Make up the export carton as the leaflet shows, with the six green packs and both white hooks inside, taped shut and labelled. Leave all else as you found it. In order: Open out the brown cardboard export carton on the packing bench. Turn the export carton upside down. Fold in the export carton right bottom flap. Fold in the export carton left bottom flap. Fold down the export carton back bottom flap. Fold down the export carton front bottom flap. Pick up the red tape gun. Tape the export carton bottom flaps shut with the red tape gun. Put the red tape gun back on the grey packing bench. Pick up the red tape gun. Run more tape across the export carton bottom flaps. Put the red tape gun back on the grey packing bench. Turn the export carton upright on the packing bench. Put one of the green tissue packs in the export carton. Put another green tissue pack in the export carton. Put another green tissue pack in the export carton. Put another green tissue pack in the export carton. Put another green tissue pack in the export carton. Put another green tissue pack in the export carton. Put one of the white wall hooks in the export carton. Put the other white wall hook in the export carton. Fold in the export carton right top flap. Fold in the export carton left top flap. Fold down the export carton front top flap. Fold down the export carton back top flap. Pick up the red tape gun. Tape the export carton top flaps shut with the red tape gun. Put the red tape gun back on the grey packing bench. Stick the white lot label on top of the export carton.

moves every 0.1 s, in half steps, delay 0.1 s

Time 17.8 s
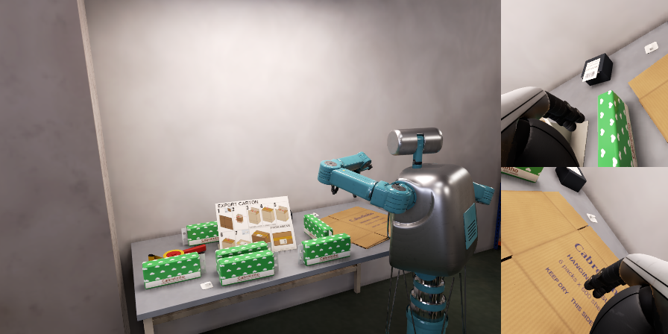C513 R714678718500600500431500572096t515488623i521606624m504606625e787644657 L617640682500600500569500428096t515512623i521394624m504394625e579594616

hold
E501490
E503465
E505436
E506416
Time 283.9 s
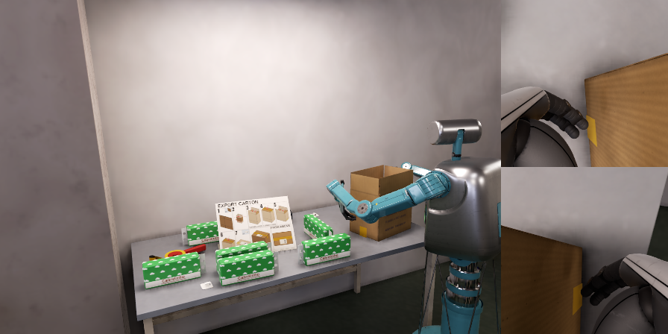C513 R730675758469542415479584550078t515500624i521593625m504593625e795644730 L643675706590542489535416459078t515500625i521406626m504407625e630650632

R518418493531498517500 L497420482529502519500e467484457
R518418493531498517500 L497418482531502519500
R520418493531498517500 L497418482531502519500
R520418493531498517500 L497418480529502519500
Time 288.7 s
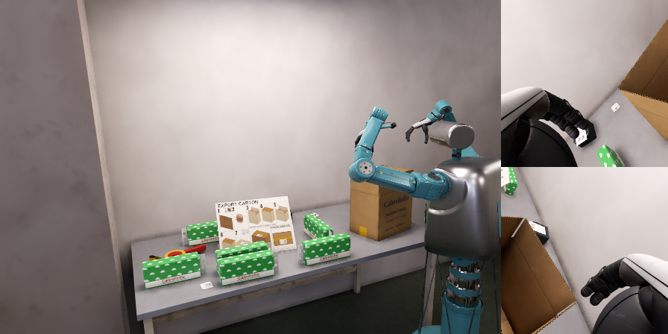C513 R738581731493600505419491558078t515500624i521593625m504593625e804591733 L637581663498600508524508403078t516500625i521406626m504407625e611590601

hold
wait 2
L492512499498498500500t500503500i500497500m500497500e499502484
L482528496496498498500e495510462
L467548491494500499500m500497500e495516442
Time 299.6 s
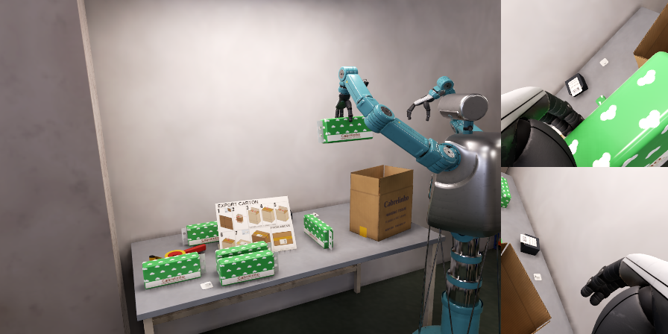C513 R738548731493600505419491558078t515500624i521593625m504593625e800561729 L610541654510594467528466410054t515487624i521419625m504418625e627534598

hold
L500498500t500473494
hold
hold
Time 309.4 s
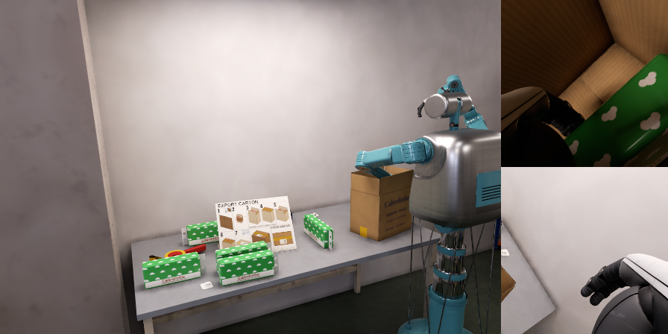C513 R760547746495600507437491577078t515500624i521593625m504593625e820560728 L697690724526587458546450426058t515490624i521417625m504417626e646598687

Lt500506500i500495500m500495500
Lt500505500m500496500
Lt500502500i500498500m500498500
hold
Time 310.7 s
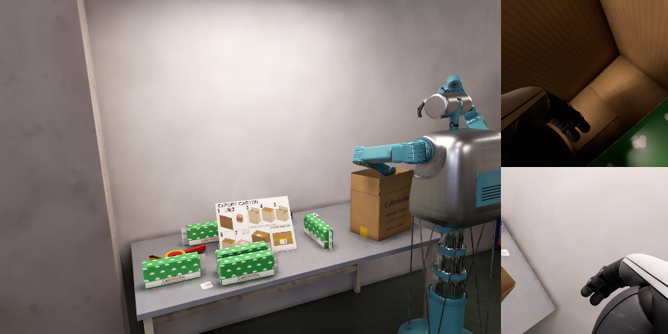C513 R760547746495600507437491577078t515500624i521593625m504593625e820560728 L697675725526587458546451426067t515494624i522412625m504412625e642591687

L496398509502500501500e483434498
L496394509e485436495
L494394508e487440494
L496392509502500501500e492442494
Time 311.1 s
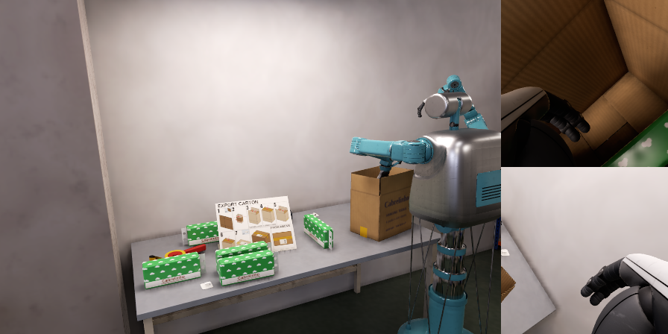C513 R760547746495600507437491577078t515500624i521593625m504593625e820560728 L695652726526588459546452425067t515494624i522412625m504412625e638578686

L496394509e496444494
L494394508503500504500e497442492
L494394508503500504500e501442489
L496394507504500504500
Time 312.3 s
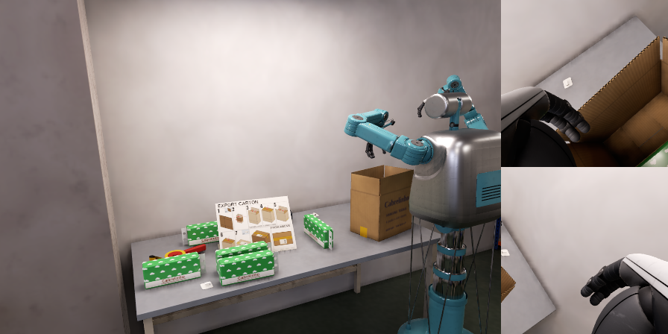C513 R760547746495600507437491577078t515500624i521593625m504593625e820560728 L675595722522591466548460422067t515494624i522412625m504412625e626548670

L407466458
L409464459
L410464457
L410466457e467502432
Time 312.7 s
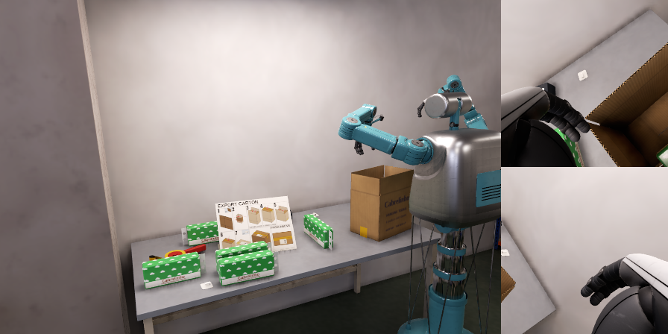C513 R760547746495600507437491577078t515500624i521593625m504593625e820560728 L656587712522591466548459422067t515494624i522412625m504412625e614550655

L409466459
L407464458
L409464459
L412468461
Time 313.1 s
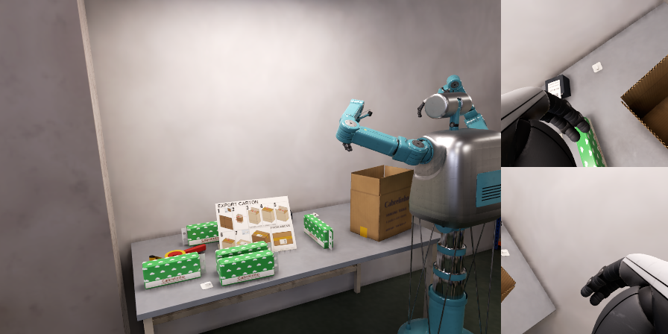C513 R760547746495600507437491577078t515500624i521593625m504593625e820560728 L636580703522591466548459422067t515494624i522412625m504412625e608551641

L422470464
L440476472
L462484483
L481494493
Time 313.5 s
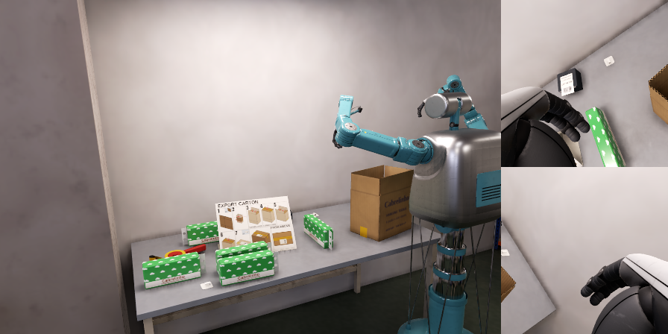C513 R760547746495600507437491577078t515500624i521593625m504593625e820560728 L621574696522591466548459422067t515494624i522412625m504412625e605554632

hold
L500500500
hold
B500499500
B498492500
B495482501
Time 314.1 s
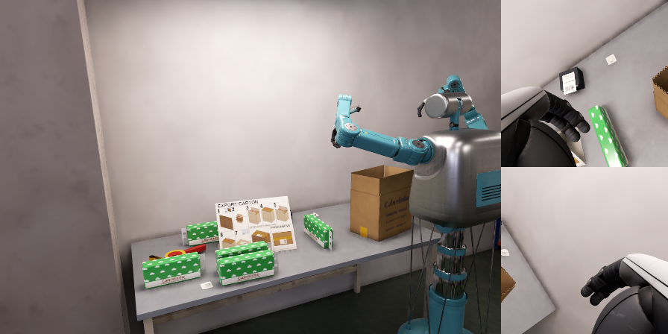C513 R760547746495600507437491577078t515500624i521593625m504593625e820560728 L619574695522591465548459422067t515494624i522412625m504412625e605554631

B494478501
B496484501
hold
hold
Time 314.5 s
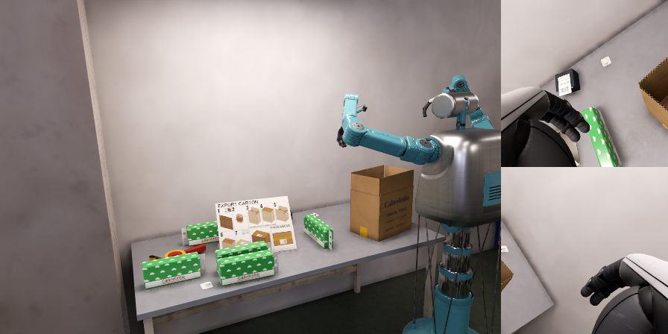C513 R770547747494600507437491577078t515500624i521593625m504593625e828560729 L629573696521591465548460422067t515494624i522412625m504412625e613554632

hold
hold
hold
hold
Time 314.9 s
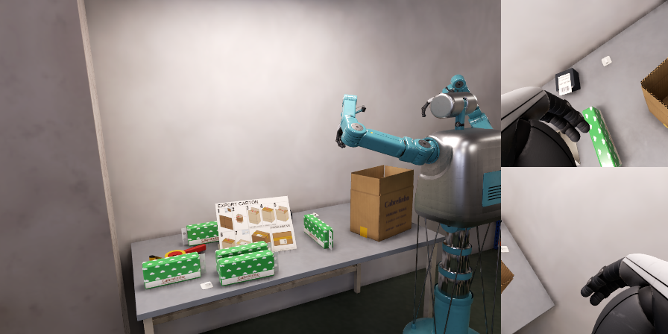C513 R767547746495600507436491577078t515500624i521593625m504593625e827560729 L627574695522591466548459422067t515494624i522412625m504412625e612554631

hold
hold
hold
L502502501
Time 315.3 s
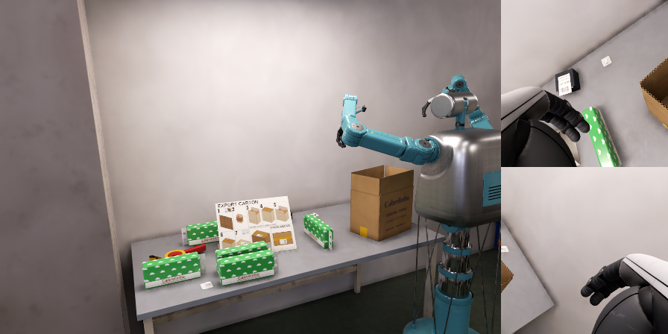C513 R767547747495600507436491577078t515500624i521593625m504593625e828560729 L627574696522591466548459422067t515494624i522412625m504412625e612554631

L495512502500494500500t500506500i500494500m500494500
L485526504500488500500t500508500i500492500m500492500
L475548505500480500500t500507500
L469566509501472503500
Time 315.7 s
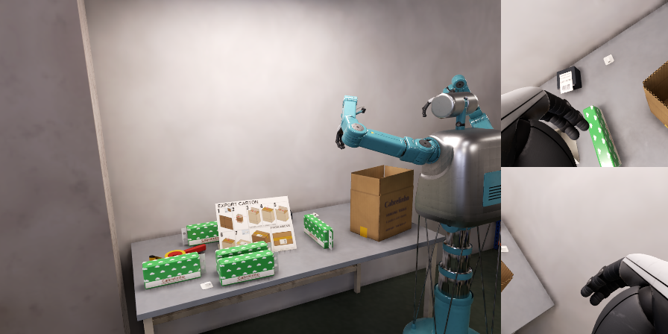C513 R768547747495600507436491577078t515500624i521593625m504593625e828560729 L626576696523591467551459424077t515499624i522407626m504407626e612555631

L463576511501468503500
L459582511501466503500
L460584509501464503500
L460584509501462503500
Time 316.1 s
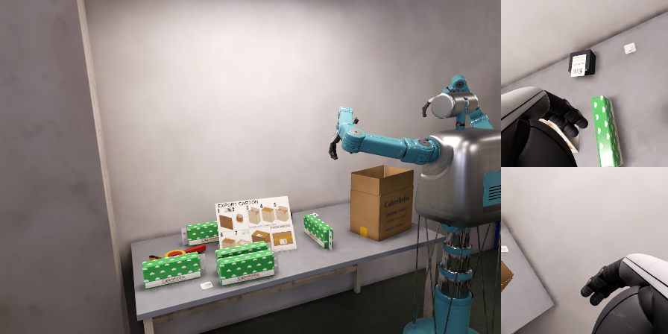C513 R768547747495600507436491577078t515500624i521593625m504593625e828560729 L618592698529592473568460438083t515503624i522404625m504404625e610562628

L459584511501464503500
L459584511501464503500e497518496
L461584512503464504500e498514499
L461582512503464504500
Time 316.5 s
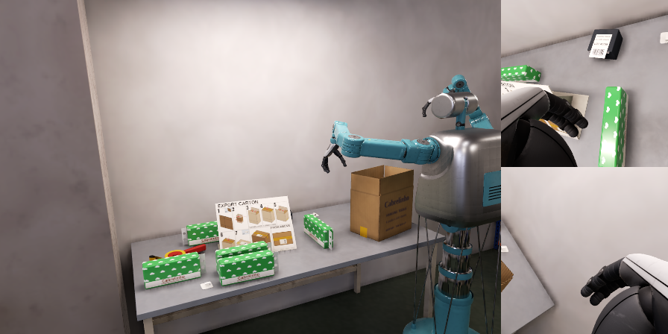C513 R768547747495600507436491577078t515500624i521593625m504593625e828560729 L610610701534592481583461459083t515503624i522404625m504404625e609567627

L462584510502464501500
L462584510501464503500
L460584509501464503500
L461582512503464504500
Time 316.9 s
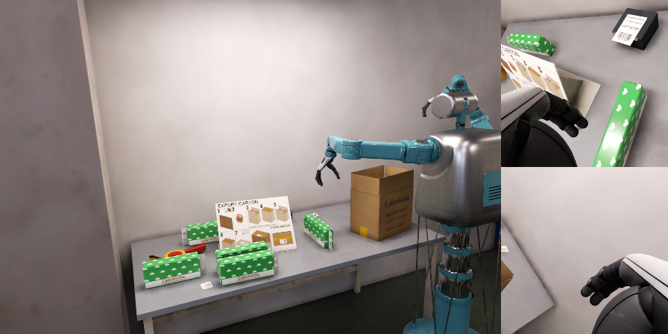C513 R768547747495600507436491577078t515500624i521593625m504593625e828560729 L601629703536593491591463483083t515503624i522404625m504404625e609571630

L461584512503464504500
L462584510501464503500
L464580509501466503500e508520533
L467572508503468504500
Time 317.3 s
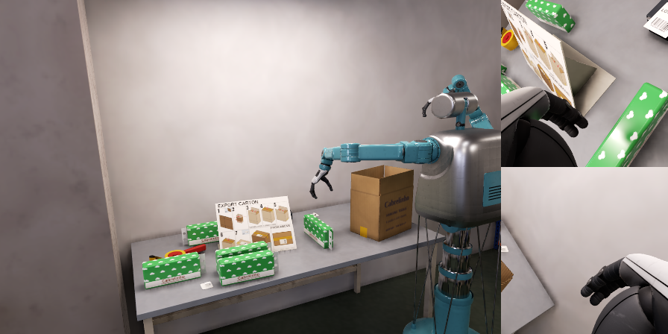C513 R768547747495600507436491577078t515500624i521593625m504593625e828560729 L593647706536593502593464508083t515503624i522404625m504404625e610577636

L474552507501476503500
L484534505501486503500
L494516504501494503500
hold
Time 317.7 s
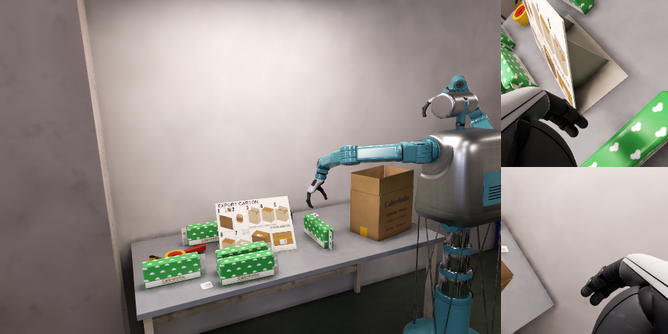C513 R768547747495600507436491577078t515500624i521593625m504593625e828560729 L587659708533594508591466524083t515503624i522404625m504404625e611581642

L500500500
L500500500500500500500
L500502500
L500512500
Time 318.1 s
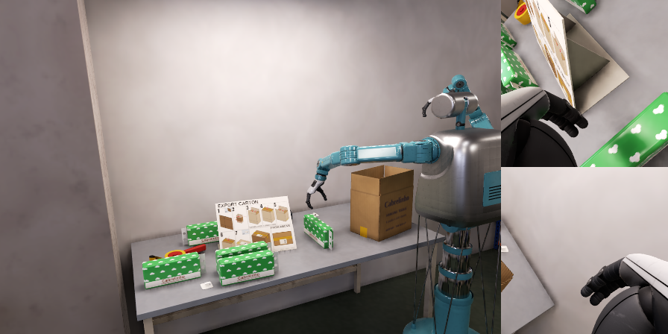C513 R768547747495600507436491577078t515500624i521593625m504593625e828560729 L587659708533594509591466525083t515503624i522404625m504404625e611582642

L500528500
L500550500
L500570500
L498580499
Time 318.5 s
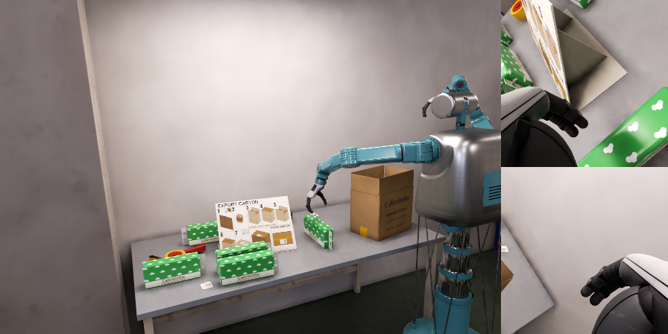C513 R768547747495600507436491577078t515500624i521593625m504593625e828560729 L587667708533594509591466525083t515503624i522404625m504404625e612584644

L498580499
L500572500
L502564501e517530524
L500554500
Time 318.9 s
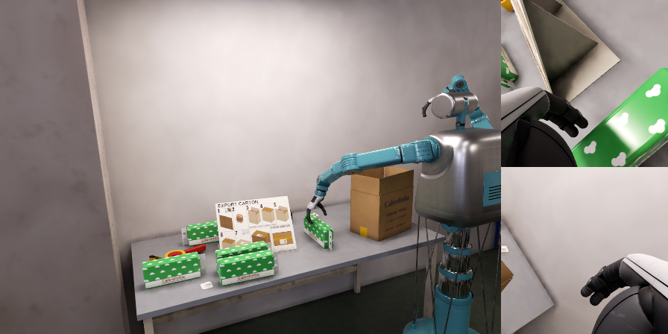C513 R768547747495600507436491577078t515500624i521593625m504593625e828560729 L586684708533594509591466525083t515503624i522404625m504404625e615593649

L500544500
L501532498
L500520500
L498508499
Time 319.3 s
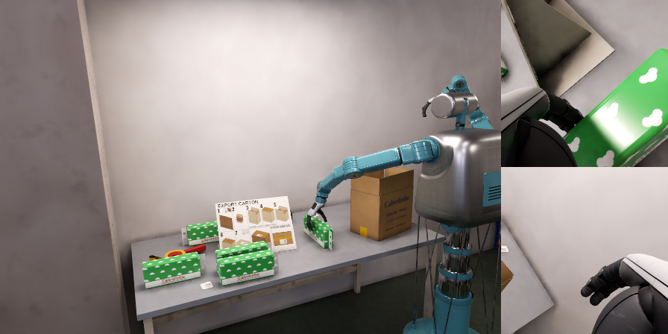C513 R768547747495600507436491577078t515500624i521593625m504593625e827560729 L587692708533594509591466525083t515503624i522404625m504404625e619599653

L500504500
hold
hold
Lt500497500i500503500m500502500
Lt500491500i500508500m500508500
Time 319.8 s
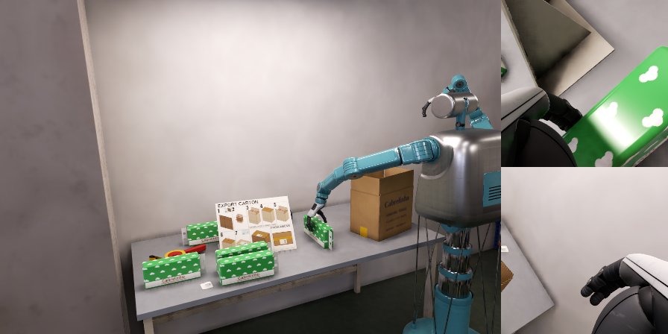C513 R768547747495600507436491577078t515500624i521593625m504593625e827560729 L586693708533594509591466525083t515503624i522404625m504404625e619600653

Lt500488500i500512500m500512500
Lt500488500i500512500m500512500
Lt500489500i500499500m500512500
Lt500497500i499502500m500501500
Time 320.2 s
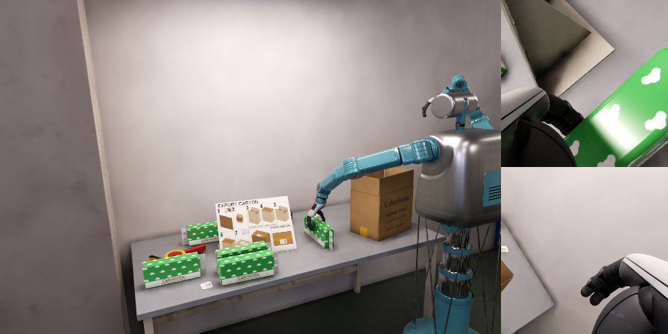C513 R768547747495600507436491577078t515500624i521593625m504593625e827560729 L586693708533594509591466525061t515491624i522415626m504416626e619600653

Lt501486499i499510499m500504499
Lt502475497i499518498m501508498
Lt502472496i500519498m501511498
Lt502472494i500521497m500514497
hold
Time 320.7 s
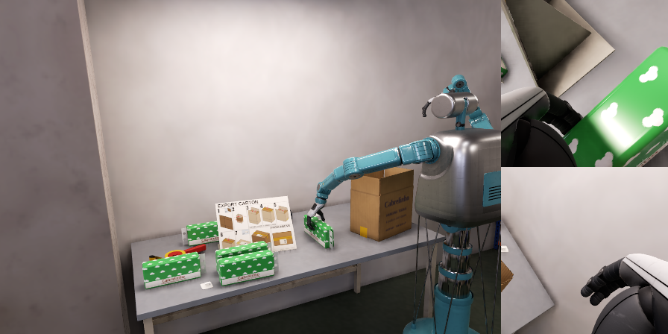C513 R768547747495600507436491577078t515500624i521593625m504593625e827560729 L586693708532594509591466525056t515487624i521416625m504416625e619599653

Lt501473495
hold
L502498501
L502492501
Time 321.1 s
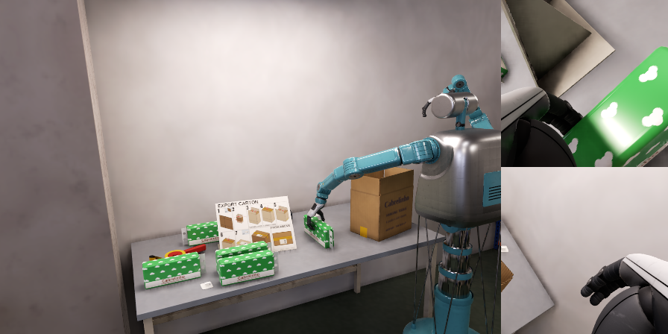C513 R768547747495600507436491577078t515500624i521593625m504593625e827560729 L586693708532594509591467525056t515487624i521417625m504416625e619599653

L500480500
L501456498
L499432497
L498410499
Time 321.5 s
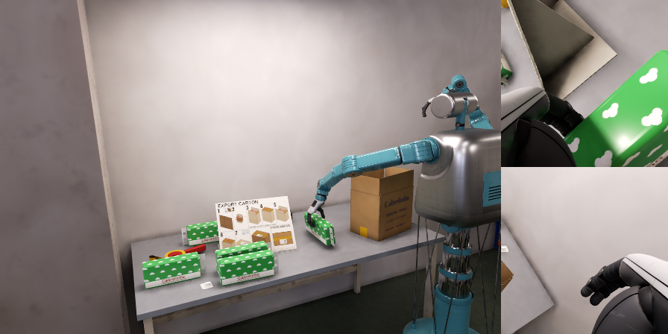C513 R768547747495600507436491577078t515500624i521593625m504593625e827560729 L587687708533594509591466525054t515487624i522419625m503418625e617596651

L500398500e478442469
L502392501
L502390501499502497500
L505388503499506497500
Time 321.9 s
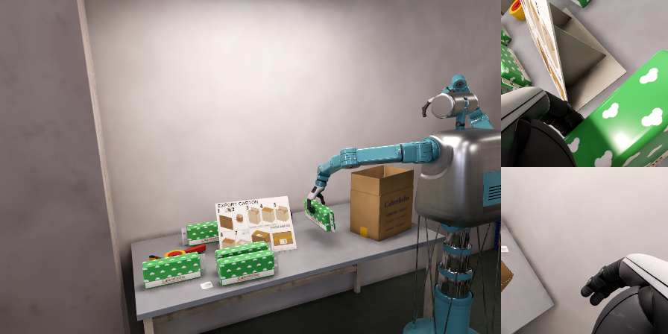C513 R768547747495600507436491577078t515500624i521593625m504593625e828560729 L587665708532594509591466525054t515487624i522419625m503418625e612585644

L509388504500510500500
L513390506500514500500e495456479
L515390505498516499500
L515390505498516499500t501472494m501511498
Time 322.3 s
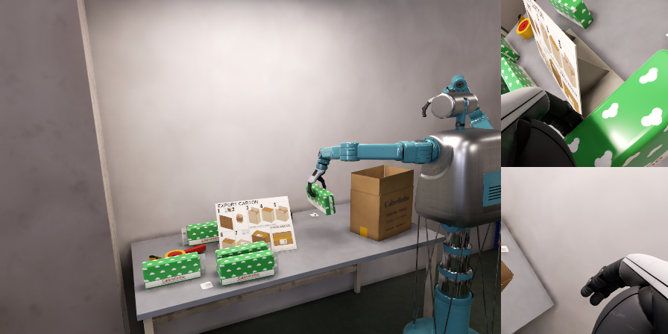C513 R768547747495600507436491577078t515500624i521593625m504593625e828560729 L589641708533594507593466517054t515487624i522419625m503418625e610576639

L515390505500518500500
L516390508500518500500
L518392509499516497500
L528400512499516497500e509460509
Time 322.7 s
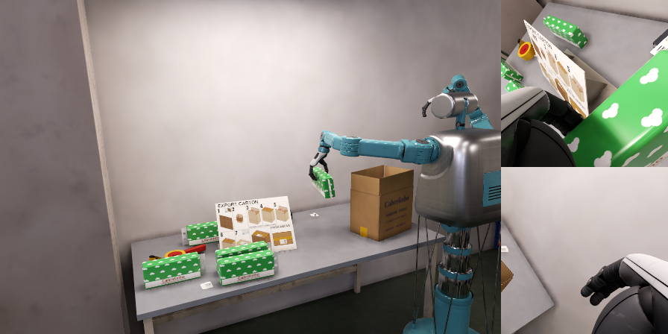C513 R768547747495600507436491577078t515500624i521593625m504593625e828560729 L592618710534594502594466505054t515487624i522418625m504418625e610569637

L540410513500516500500
L561426522500514500500
L580444527498512499500
L591452532500512500500
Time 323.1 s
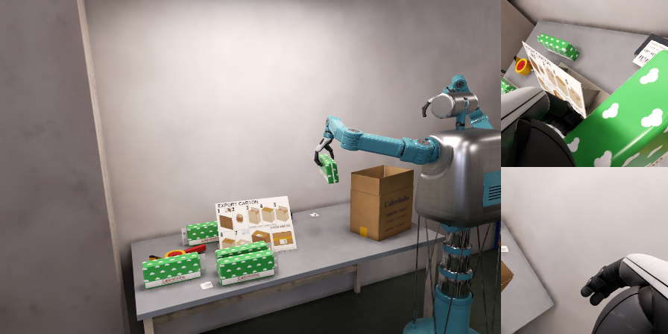C513 R768547746495600507436491577078t515500624i521593625m504593625e828560729 L603600713534594498594466495054t515487624i522418625m504418625e612561640

L595456534500512500500e521470538
L596456532500510500500t503472495e526466542
L597458533498510499500e532464547
L597456533498512499500e538458546
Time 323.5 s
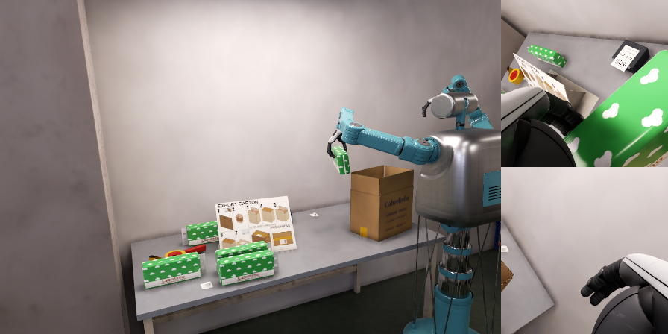C513 R768547747495600507436491577078t515500624i521593625m504593625e827560729 L623591720533594495593466487054t515487624i522418625m504418625e617555648

L595458534501512498500e544448542
L591458532501512498500e548446538
L584462529500510500500e546460537
L565470522500508500500e537474530
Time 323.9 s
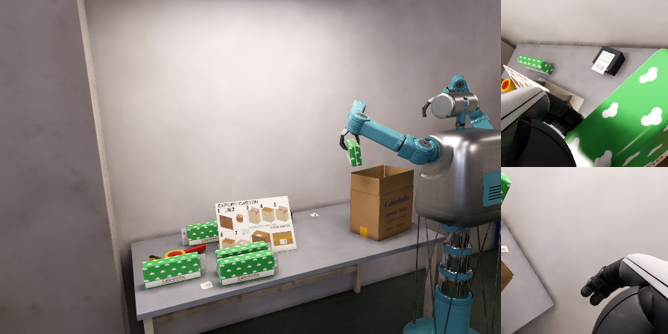C513 R768547747495600507436491577078t515500624i521593625m504593625e828560729 L643582728533594492592466479054t515487624i522418625m504418625e626545658

L542480514e527480518
L519490507e514488507
Le504496500
hold
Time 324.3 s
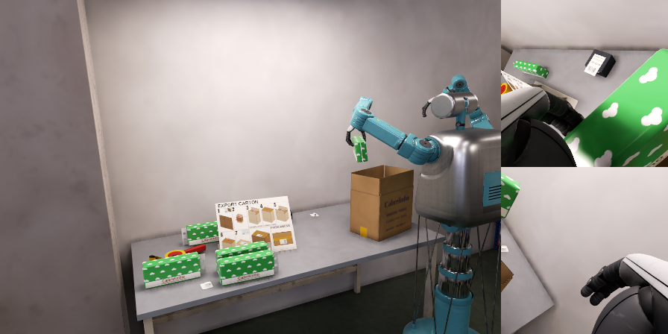C513 R768547747495600507436491577078t515500624i521593625m504593625e828560729 L651578730533594491591466477054t515487624i522418625m504418625e632540662

hold
R500498500 L500496500
R501488498e501488498 L501486498e494512508
R501472498e502472496 L501470498e489520517
